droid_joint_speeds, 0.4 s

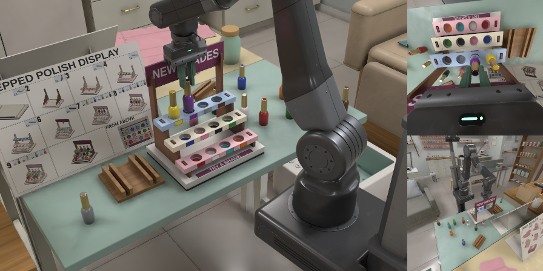R joints -9 30 86 0 64 15, 538 11 240, 0 0 -100, 11 99 0, 17. Torso joints 539. Base. Camera -408 765 921, 62 -53 -58, -67 -74 -3

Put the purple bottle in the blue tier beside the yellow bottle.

[0.00, 0.05, 0.04, 0.00, -0.08, 0.02, 0.88, 0.000, 0.000, 0.000, 0.000]
